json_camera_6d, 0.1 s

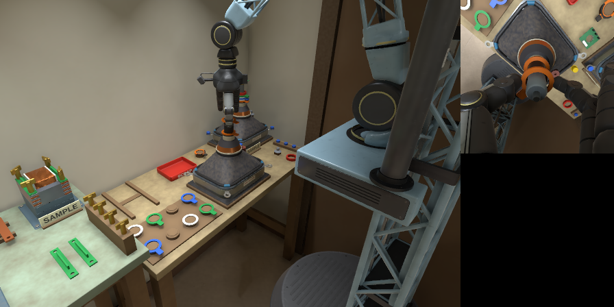R -5 -130 1031, 2 88 48, -3 -48 88, 45, tips 0 -35 176, 30 106 172, 0 34 178, -30 96 176. Camera 646, -1 -88 -48
{"arm": {"position": [-0.005, -0.130, 1.031], "rotation": [-0.999, 0.029, -0.014, -0.026, -0.479, 0.877], "gripper": 0.045, "thumb": [0.000, -0.035, 0.176], "index": [0.030, 0.106, 0.172], "middle": [0.000, 0.034, 0.178], "ring": [-0.030, 0.096, 0.176]}}

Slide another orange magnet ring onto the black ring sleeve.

{"arm": {"position": [-0.006, -0.127, 1.030], "rotation": [-0.999, 0.028, -0.014, -0.026, -0.479, 0.877], "gripper": 0.030, "thumb": [0.000, -0.021, 0.172], "index": [0.030, 0.109, 0.170], "middle": [0.000, 0.011, 0.172], "ring": [-0.030, 0.097, 0.175]}}
